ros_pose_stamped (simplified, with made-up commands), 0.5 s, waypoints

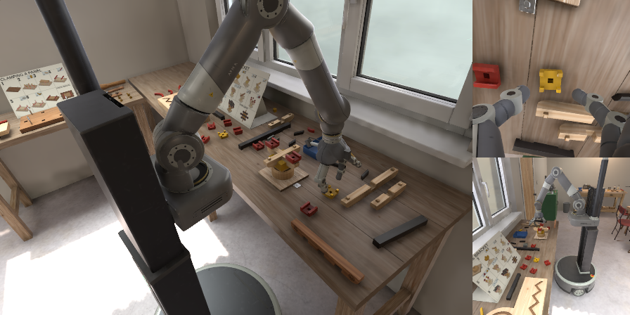R 510 -188 69, 2 -9 -100, 100 1 2, 65, tips 0 -45 175, 30 124 157, 0 43 178, -30 125 157. Base. Camera -184 -590 754, 47 66 -58, 76 -64 -11
pose: {position: {x: 0.5101, y: -0.1882, z: 0.0686}, orientation: {x: 0.702, y: 0.711, z: -0.024, w: 0.036}}
gripper: {position: 0.0654}
thumb: {thumb_x: 0.0000, thumb_y: -0.0454, thumb_z: 0.1753}
index: {index_x: 0.0303, index_y: 0.1244, index_z: 0.1572}
middle: {middle_x: 0.0000, middle_y: 0.0433, middle_z: 0.1778}
ring: {ring_x: -0.0303, ring_y: 0.1248, ring_z: 0.1570}
base: {forward: 0.0000, left: 0.0000, turn_left: 0.000}

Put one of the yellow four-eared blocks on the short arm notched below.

pose: {position: {x: 0.5118, y: -0.1878, z: 0.0366}, orientation: {x: 0.702, y: 0.711, z: -0.026, w: 0.039}}
gripper: {position: 0.0563}
thumb: {thumb_x: 0.0000, thumb_y: -0.0397, thumb_z: 0.1754}
index: {index_x: 0.0303, index_y: 0.1241, index_z: 0.1572}
middle: {middle_x: 0.0000, middle_y: 0.0371, middle_z: 0.1778}
ring: {ring_x: -0.0303, ring_y: 0.1249, ring_z: 0.1568}
base: {forward: 0.0001, left: 0.0000, turn_left: 0.000}
